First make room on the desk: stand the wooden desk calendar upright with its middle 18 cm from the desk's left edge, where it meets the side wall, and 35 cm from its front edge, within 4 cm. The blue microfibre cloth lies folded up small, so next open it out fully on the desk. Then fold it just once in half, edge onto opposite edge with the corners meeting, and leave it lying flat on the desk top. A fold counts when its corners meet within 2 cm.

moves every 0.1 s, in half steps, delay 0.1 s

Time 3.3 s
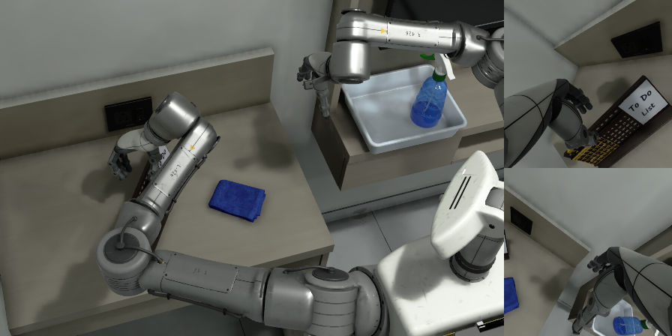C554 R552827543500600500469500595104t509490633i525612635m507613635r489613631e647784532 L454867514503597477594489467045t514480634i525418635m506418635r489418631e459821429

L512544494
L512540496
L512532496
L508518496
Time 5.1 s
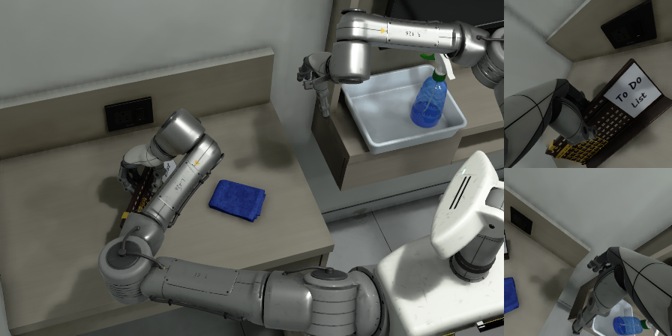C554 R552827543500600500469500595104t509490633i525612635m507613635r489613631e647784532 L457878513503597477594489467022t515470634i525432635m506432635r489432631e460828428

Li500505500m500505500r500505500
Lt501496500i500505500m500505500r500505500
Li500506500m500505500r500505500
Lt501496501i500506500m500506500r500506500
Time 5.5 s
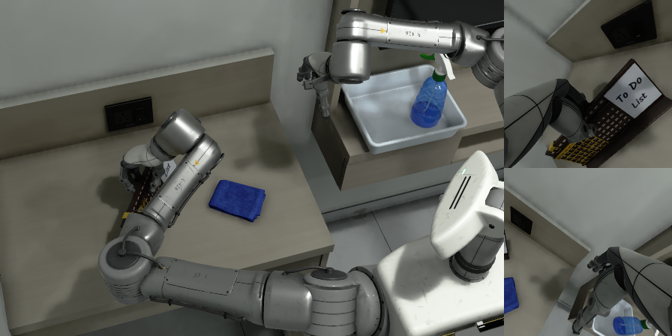C554 R552827543500600500469500595104t509490633i525612635m507613635r489613631e647784532 L457878513503597477594489467013t516467634i525437636m506437636r489437632e460828428

Lt501496501i500501500m500506500r500506500
Lt500499500i500502499m500501499r500505500
Lt502483494i498510496m500503497r500503499
Lt504468485i496518492m500508495r500506497
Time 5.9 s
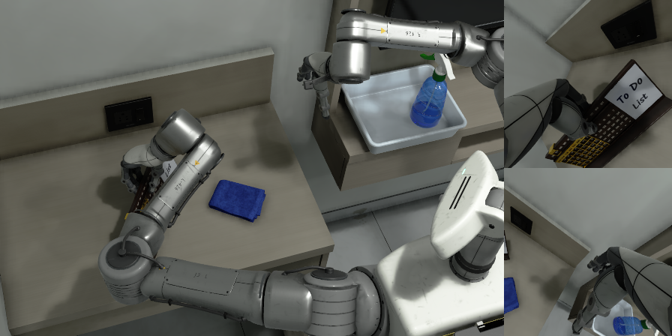C554 R552827543500600500469500595104t509490633i525612635m507613635r489613631e647784532 L457878513503597477594489467008t516465635i525441636m506442636r489443633e460828428

Lt506458478i495523489m499511494r500508496
Lt505461479i496523488m499511494
Lt504463480i497526487m499512494
Lt504463480
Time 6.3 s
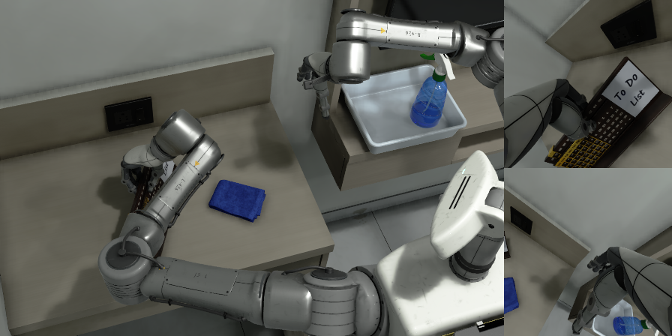C554 R552827543500600500469500595104t509490633i525612635m507613635r489613631e647784532 L457878513503597477594489467002t517460633i525442636m506442635r489443632e460828428

Lt504463480
Lt504463480
Lt504463480
Lt504463480
Lt504462480
Lt504462480
Lt504463480
Lt504463481
Lt504463481
Lt504463481
Lt504462481
Lt504463481
Lt503463481r500508496
L502488498t503463481m499511495
L502474498t503463481
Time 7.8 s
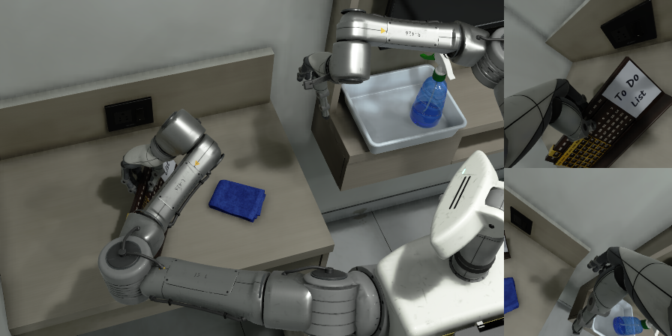C554 R552827543500600500469500595104t509490633i525612635m507613635r489613631e647784532 L457878513503597477594490467002t517461633i525442635m506443635r488443632e460828428

L502466498t503463481r501508496
L502464498t503463480
L504472500t503463481
Lt503463481
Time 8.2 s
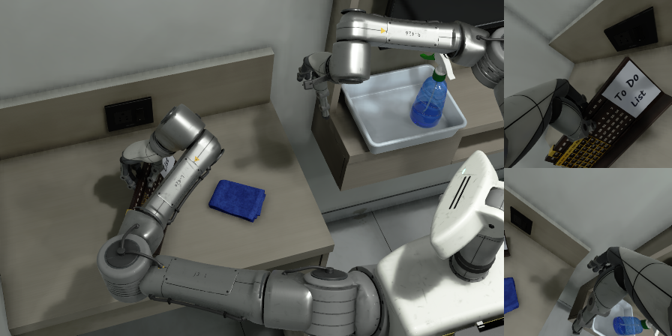C554 R552827543500600500469500595104t509490633i525612635m507613635r489613631e647784532 L457873513503597477594490467002t517461633i525442635m506443635r489443632e459825428

Lt503463481
L502496498t503463481
Lt503463481
L490494504500506500500t503463481
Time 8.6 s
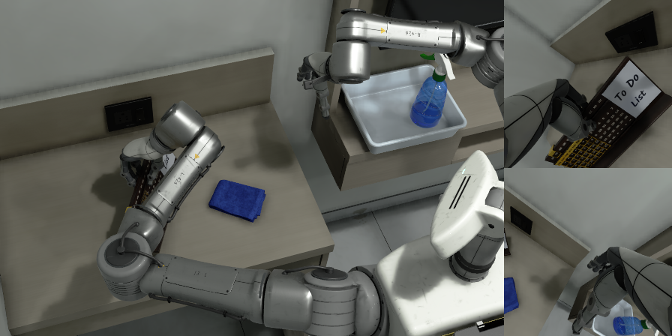C554 R552827543500600500469500595104t509490633i525612635m507613635r489613631e647784532 L457872513503597477594490467002t517461633i525442635m506443635r489443632e459825428

L466494511500520500500t503463481
L442496521500536500500t502463481e494484488
L423496526502546502500t502463481e492480482
L413494530504552502500t502463481e494484486
